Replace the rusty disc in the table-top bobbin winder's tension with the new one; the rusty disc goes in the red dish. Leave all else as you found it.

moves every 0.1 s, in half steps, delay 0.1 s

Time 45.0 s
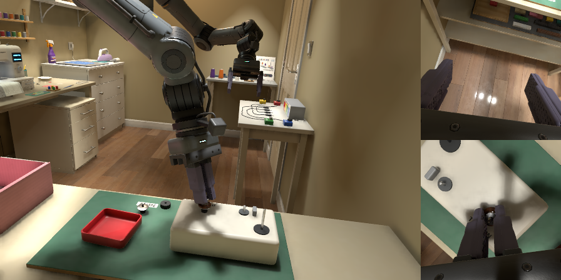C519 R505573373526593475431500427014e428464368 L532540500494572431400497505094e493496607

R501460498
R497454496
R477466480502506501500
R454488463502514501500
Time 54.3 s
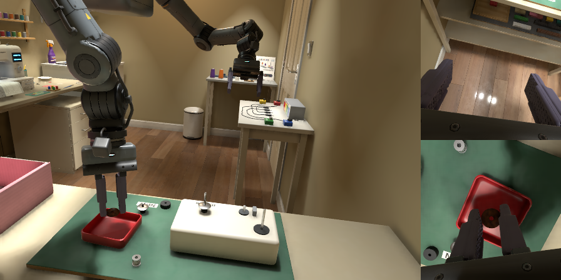C519 R460584369509597479409500458024e418451366 L532540500494572431400497505094e493496607

R499538502
R500530500
R501522498
R500512500
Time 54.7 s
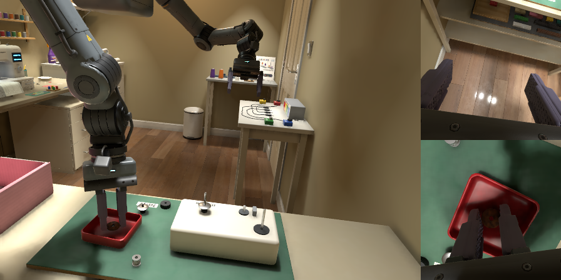C519 R460591369509597479409500459024e419457367 L532540500494572431400497505094e493496607

hold
hold
R500500500500500500512
hold
hold
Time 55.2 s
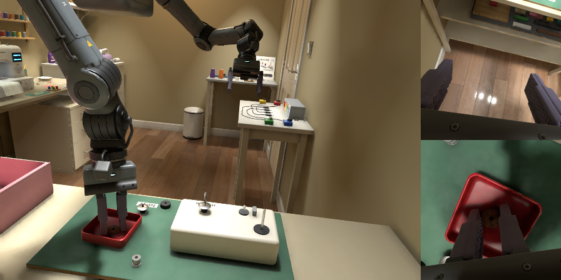C519 R460592369509597479409500459024e419457367 L532540500494572431400497505094e493496607

hold
hold
hold
R500492500
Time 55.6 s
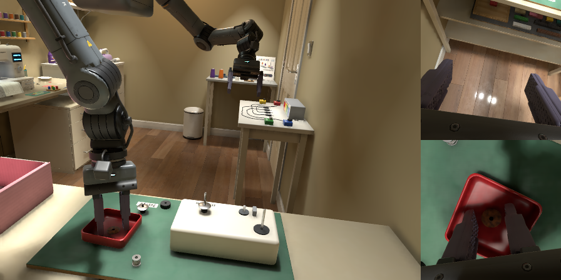C519 R459592369509597479409500459036e419457367 L532540500494572431400497505094e493496607

R500480500
R504466505
R511454518498496499500
R520458539495488497500
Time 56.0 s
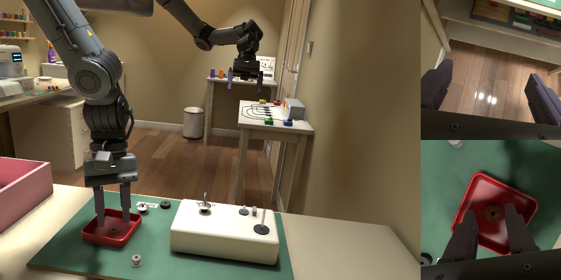C519 R461585371510597479410500457036e418452366 L532540500494572431400497505094e493496607

R530476560493480496500
R536492571491476495500
R535500568491478495500
R526504551495484497500
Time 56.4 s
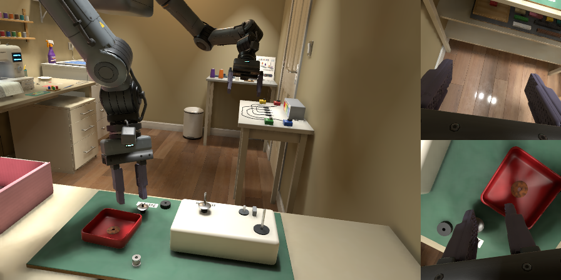C519 R468582385517595475418500443036e419456366 L532540500494572431400497505094e493496607

R516512529497490498500
R507512513
hold
R500502500
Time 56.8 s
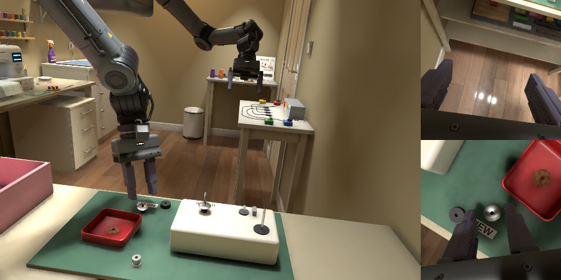C519 R470584389519595474420500440036e420460367 L532540500494572431400497505094e493496607

hold
hold
R500508500
R501518498
R500524500
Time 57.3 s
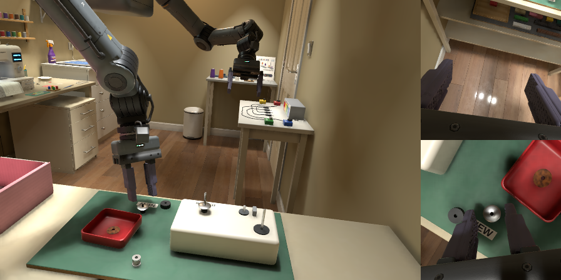C519 R470586389519595474420500440036e420461367 L532540500494572431400497505094e493496607

R500524500
R500522500
R500518500
R498510499
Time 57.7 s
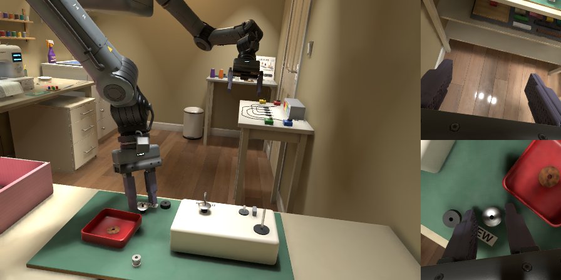C519 R470591389519595474420500440036e420465368 L532540500494572431400497505094e493496607

hold
hold
R500500500500500500485
hold
hold
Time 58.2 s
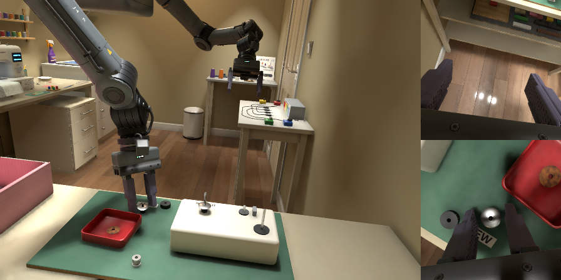C519 R470591389519595474420500440033e420466368 L532540500494572431400497505094e493496607

hold
hold
hold
R500484500501500498496
R503466499
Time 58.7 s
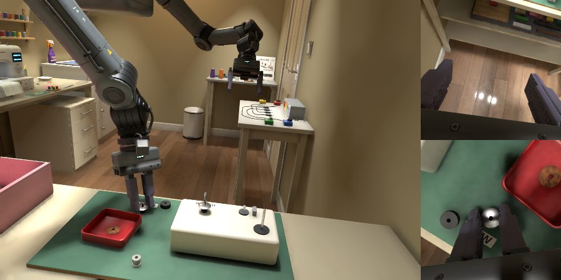C519 R470590389519595475420500440024e420464368 L532540500494572431400497505094e493496607

R510444494500498500500
R524430490499496502500
R547430481500492500500
R567440474500490500500
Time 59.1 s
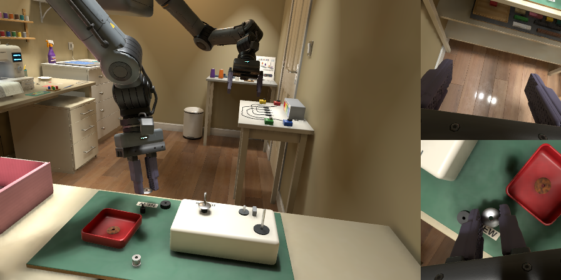C519 R477574385521595475423500436024e420455366 L532540500494572431400497505094e493496607

R577448469500488500500
R579454469500488500500
R579468469500488500500
R574482470500490500500
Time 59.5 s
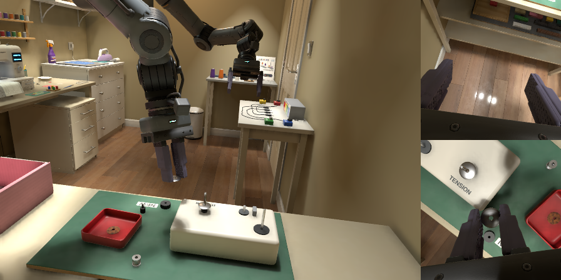C519 R493566379523595477428500430024e423455366 L532540500494572431400497505094e493496607

R557494477500492500500
R537500486
R519502495500498500500
hold
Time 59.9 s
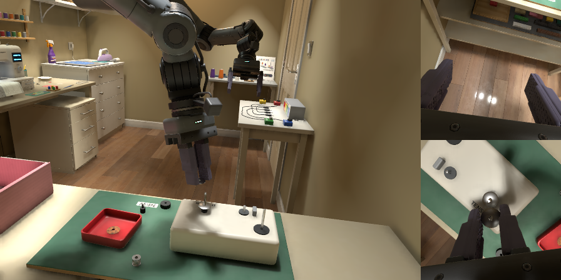C519 R502565376523595478431500428024e426459367 L532540500494572431400497505094e493496607

hold
hold
hold
R507506492
R513512484e511506501
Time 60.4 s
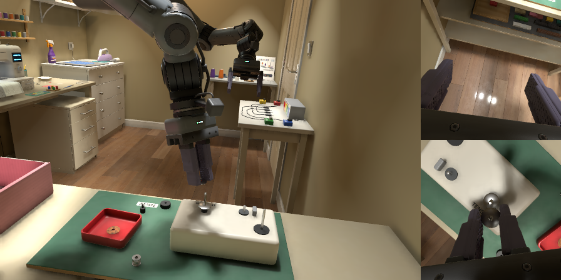C519 R503567375523595478431500428024e426460367 L532540500494572431400497505094e493496607

R515514485
R511512488
R506508494
hold
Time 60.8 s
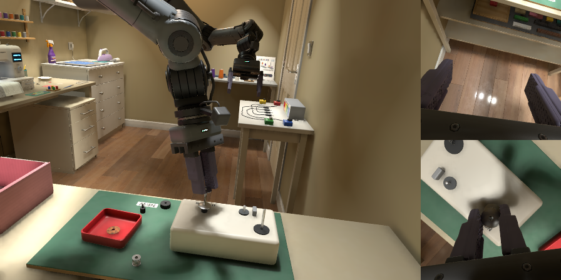C519 R505569373523595478431500427024e428462368 L532540500494572431400497505094e493496607

R500500500
hold
hold
R500504500
R500510500
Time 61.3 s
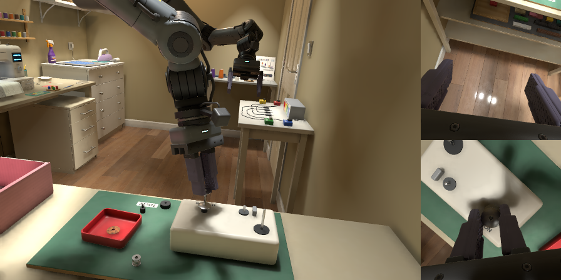C519 R504569373523595478431500427024e428462368 L532540500494572431400497505094e493496607

R500516500
R500518500
R500518500
R500518500
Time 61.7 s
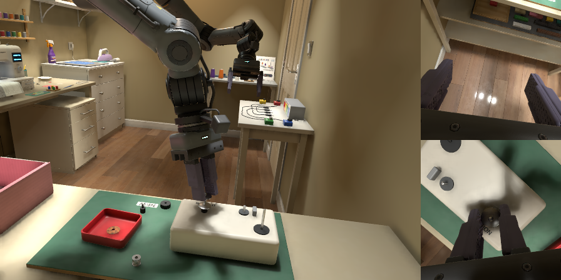C519 R505573373523595478431500427024e429464368 L532540500494572431400497505094e493496607

R500520500
R500518500
R500510500
hold
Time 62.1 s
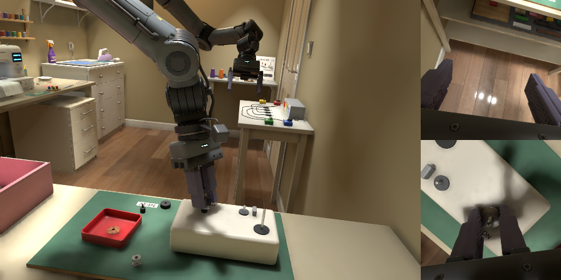C519 R505576373523595478431500427024e429466369 L532540500494572431400497505094e493496607

hold
R500500500500500500512
hold
hold
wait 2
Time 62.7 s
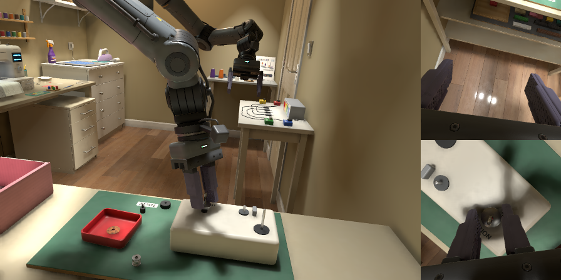C519 R505576373523595478431500427036e429466369 L532540500494572431400497505094e493496607

R500500500
R500492500
R500476500
R500458500
R501446498
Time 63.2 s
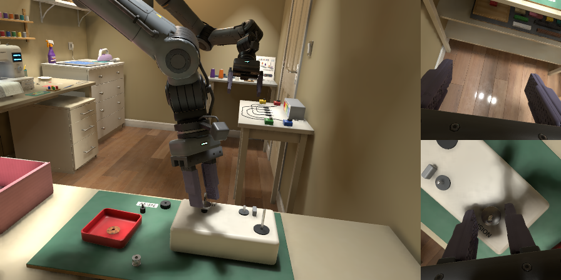C519 R505573373523595478431500427036e428463368 L532540500494572431400497505094e493496607

R490454490500502500500
R471472474498508499500
R451498461498516499500
R439522450498520499500
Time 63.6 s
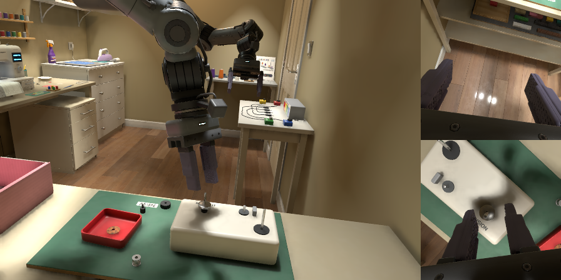C519 R499565368522594476427500432036e424455366 L532540500494572431400497505094e493496607

R434538445498520499500
R434546445497522498500
R438548447497522498500
R440546448497522498500
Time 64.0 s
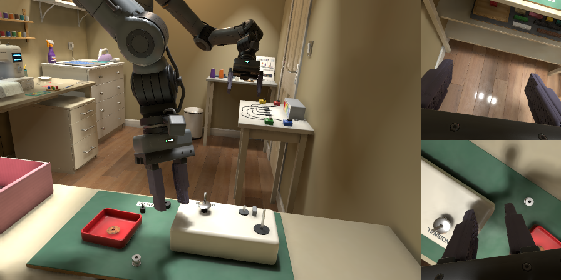C519 R485574356519594471416500445036e421453366 L532540500494572431400497505094e493496607

R450544458497518498500
R467544473498510499500
R483542486498506499500
R494536494
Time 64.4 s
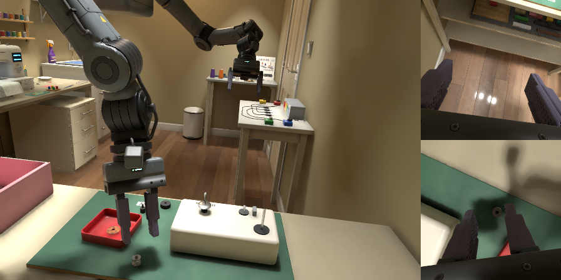C519 R477583349517593468412500453036e421457366 L532540500494572431400497505094e493496607

R498524499500500500500
hold
R500502500
hold
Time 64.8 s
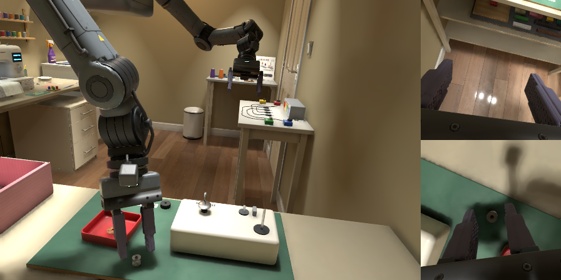C519 R476587349517593467412500453036e421459367 L532540500494572431400497505094e493496607

hold
R500508500
R500518500
R501522503
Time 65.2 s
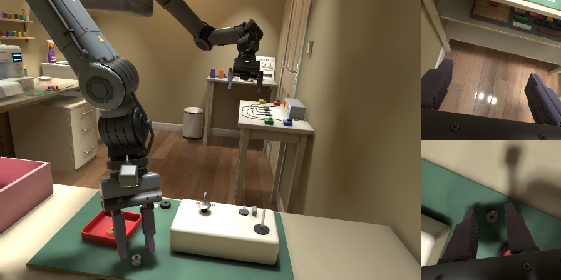C519 R476589349517593467411500453036e421461367 L532540500494572431400497505094e493496607

R501520503
R500512500
hold
hold
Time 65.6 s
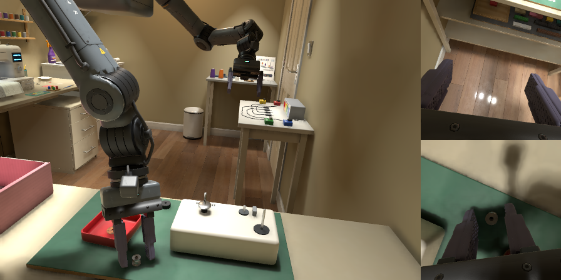C519 R476592349517593467412500453036e422464368 L532540500494572431400497505094e493496607

R500498500500500500475
hold
R500500500
hold
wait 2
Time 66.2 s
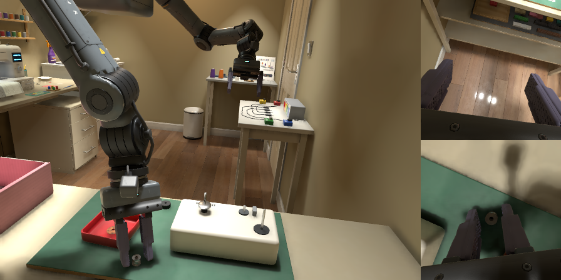C519 R476592349517593467412500453014e422464368 L532540500494572431400497505094e493496607

hold
hold
R500482500500500500497
R502462501
R510438508500498500500
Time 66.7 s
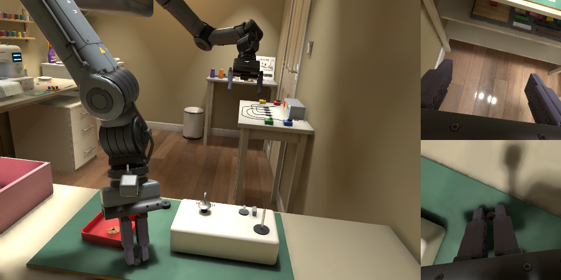C519 R476589349517593467412500453014e421460367 L532540500494572431400497505094e493496607

R519424520500494500500
R537426537500486500500
R552436554502478501500
R562442565502476501500
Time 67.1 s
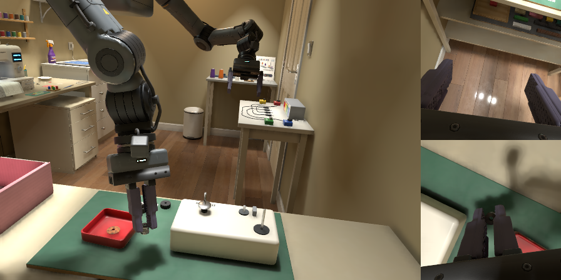C519 R484572357520593470417500444014e420451366 L532540500494572431400497505094e493496607

R563448567500476500500
R563464567500476500500
R559478563500478500500
R546490549501484498500
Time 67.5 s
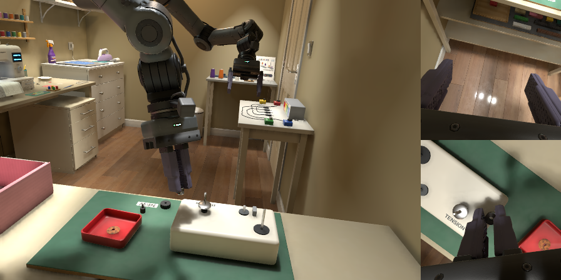C519 R496564370525593473427500432014e423454366 L532540500494572431400497505094e493496607

R530500533500490500500
R515502515
hold
R500502500
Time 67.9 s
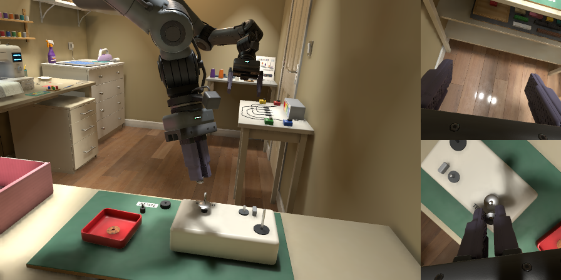C519 R502563376527593475431500427014e425458367 L532540500494572431400497505094e493496607

R500502500
R501502498
R508506490
R513512484
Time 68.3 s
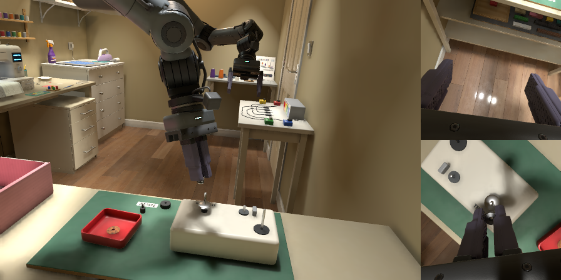C519 R502564376526593475431500427014e425458367 L532540500494572431400497505094e493496607

R515514485
R510514490
R506510494
hold
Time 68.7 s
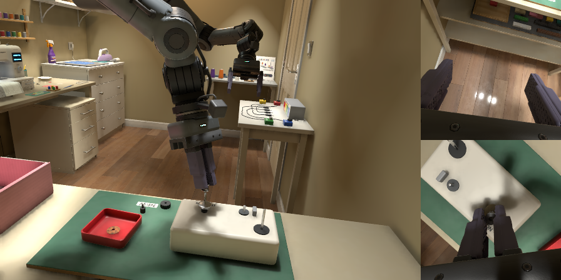C519 R505567373526593475431500427014e427461367 L532540500494572431400497505094e493496607

hold
hold
R500506500
R500514500
R499520502
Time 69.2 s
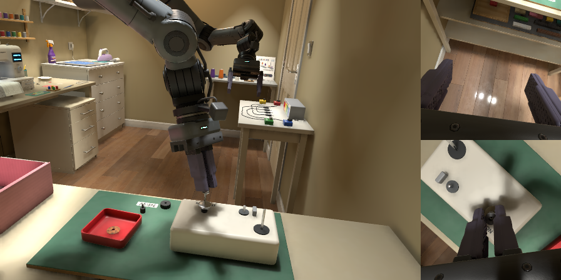C519 R505568373526593475431500427014e427462368 L532540500494572431400497505094e493496607

R500522500
R500522500
R498520499
R500512500
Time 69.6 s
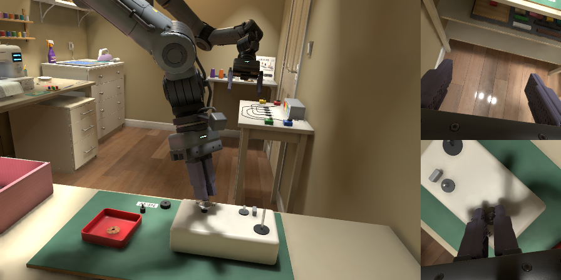C519 R505573373526593475431500427014e427465368 L532540500494572431400497505094e493496607

hold
hold
R500500500500500500522
hold
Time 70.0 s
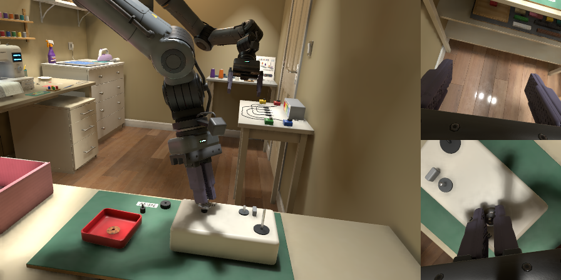C519 R505574373526593475431500427014e428465368 L532540500494572431400497505094e493496607

hold
hold
hold
hold
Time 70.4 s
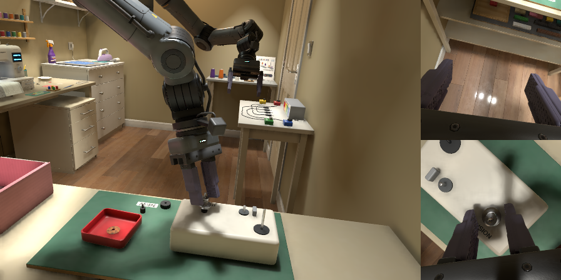C519 R505574373526593475431500428036e428465368 L532540500494572431400497505094e493496607

R500498500
R500488500
R500476500
R500464500
R499456502500496500500
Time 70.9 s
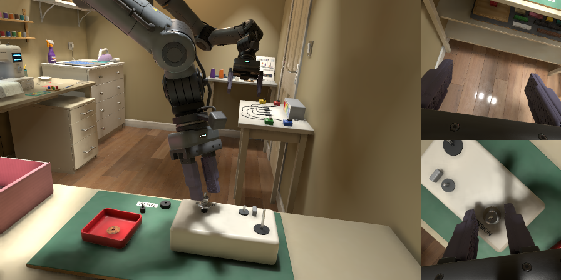C519 R505569373527593475431500427036e427462368 L532540500494572431400497505094e493496607

R490464510498478508500
R477480521495456518500
R467500534494436524500
R461514540493422528500
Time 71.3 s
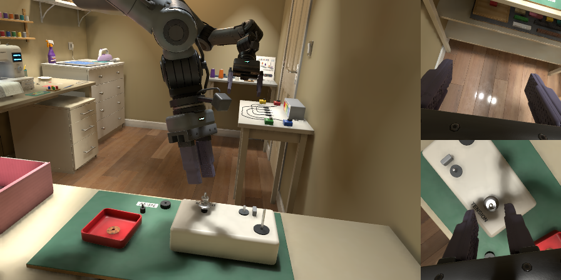C519 R500564377523595479457491410036e425458367 L532540500494572431400497505094e493496607

R460524542497416526500
R464528540500412521500
R463532537501412519500
R465534538501412519500
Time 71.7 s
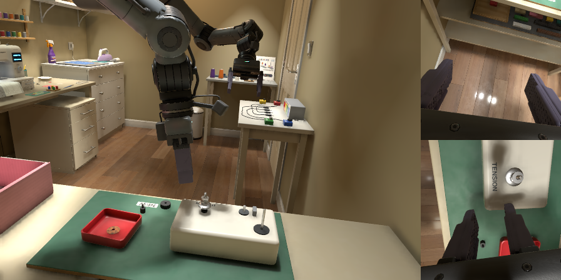C519 R492570386516598490523487404036e425458367 L532540500494572431400497505094e493496607

R465536538501412519500
R464534535501412519500
R469534531502416517500e519522506
R476534523503426515500
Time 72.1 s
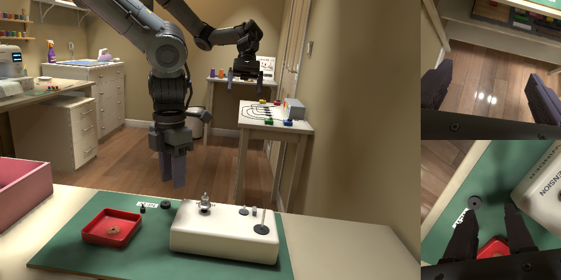C519 R484579394504600499583496444036e427463368 L532540500494572431400497505094e493496607

R484536516501452510500
R484540512499476506500
R492538507
R498530503500498500500
